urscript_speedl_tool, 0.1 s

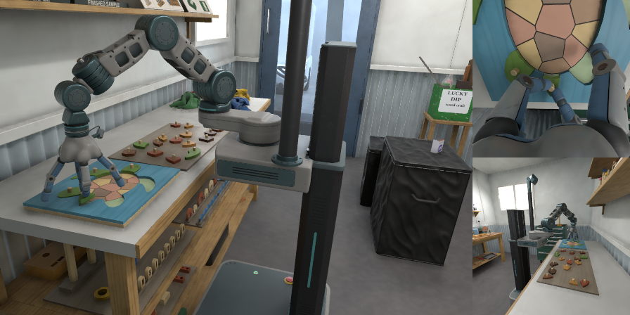R -407 450 877, 0 100 -1, 52 0 -85, 6, tips 0 -12 156, 98 0 156, 0 13 156, -98 0 155. Base. Camera 1309, 1 36 93, 100 -3 0

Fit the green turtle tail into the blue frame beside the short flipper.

speedl(in_tool([0.002, 0.001, 0.009, -0.02, -0.01, 0.03]), a=5)
rq_move(255)
set_thumb([0.000, 0.000, 0.000])
set_index([0.000, 0.000, 0.000])
set_middle([0.000, 0.000, 0.000])
set_ring([0.000, 0.000, 0.000])
set_base([0.000, 0.000, 0.00])
